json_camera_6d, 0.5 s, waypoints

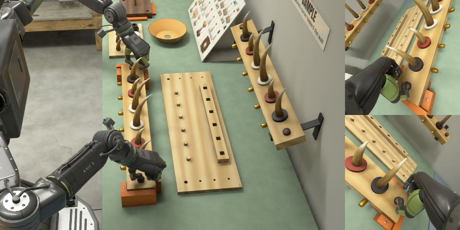R -75 183 1304, -2 73 69, 95 -19 23, 16, tips 17 25 106, 17 69 108, 6 44 74, -10 41 66, -22 39 59. L -136 -179 1688, -3 72 69, -83 -40 38, 15, tips 17 -26 107, 17 -68 108, 6 -43 74, -10 -41 66, -22 -39 59. Base. Camera 1089, 2 -73 -69
{"right": {"position": [-0.075, 0.183, 1.304], "rotation": [-0.298, -0.662, 0.688, 0.954, -0.188, 0.232], "gripper": 0.016, "thumb": [0.017, 0.025, 0.106], "index": [0.017, 0.069, 0.108], "middle": [0.006, 0.044, 0.074], "ring": [-0.010, 0.041, 0.066], "little": [-0.022, 0.039, 0.059]}, "left": {"position": [-0.136, -0.179, 1.688], "rotation": [-0.555, 0.561, -0.614, -0.831, -0.403, 0.383], "gripper": 0.015, "thumb": [0.017, -0.026, 0.107], "index": [0.017, -0.068, 0.108], "middle": [0.006, -0.043, 0.074], "ring": [-0.010, -0.041, 0.066], "little": [-0.022, -0.039, 0.059]}, "base": [0.000, 0.000, 0.000]}

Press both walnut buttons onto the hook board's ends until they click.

{"right": {"position": [-0.076, 0.191, 1.311], "rotation": [-0.298, -0.661, 0.688, 0.954, -0.187, 0.234], "gripper": 0.016, "thumb": [0.017, 0.026, 0.106], "index": [0.017, 0.069, 0.108], "middle": [0.006, 0.044, 0.074], "ring": [-0.010, 0.040, 0.066], "little": [-0.022, 0.039, 0.059]}, "left": {"position": [-0.138, -0.172, 1.695], "rotation": [-0.555, 0.562, -0.614, -0.831, -0.403, 0.383], "gripper": 0.015, "thumb": [0.017, -0.026, 0.107], "index": [0.017, -0.068, 0.108], "middle": [0.006, -0.044, 0.074], "ring": [-0.010, -0.040, 0.065], "little": [-0.021, -0.039, 0.060]}, "base": [0.000, 0.000, 0.000]}
